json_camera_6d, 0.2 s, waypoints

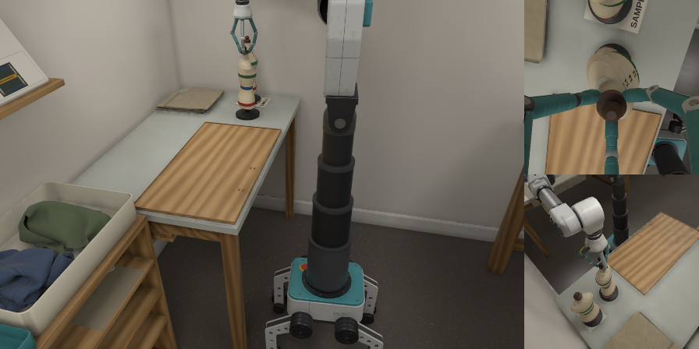R -79 -561 1845, 2 84 55, 83 29 -47, 28, tips 0 -20 199, 18 10 199, -18 10 199. Base. Camera 1652, -3 -84 -55
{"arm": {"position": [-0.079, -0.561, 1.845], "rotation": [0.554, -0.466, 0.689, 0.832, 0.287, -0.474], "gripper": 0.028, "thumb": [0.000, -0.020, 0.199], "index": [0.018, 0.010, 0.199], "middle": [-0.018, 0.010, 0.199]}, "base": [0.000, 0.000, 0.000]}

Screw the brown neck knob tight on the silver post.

{"arm": {"position": [-0.079, -0.562, 1.844], "rotation": [0.997, 0.020, -0.080, -0.078, 0.546, -0.834], "gripper": 0.013, "thumb": [0.000, -0.003, 0.193], "index": [-0.005, 0.000, 0.190], "middle": [0.004, -0.004, 0.190]}, "base": [0.000, 0.000, 0.000]}
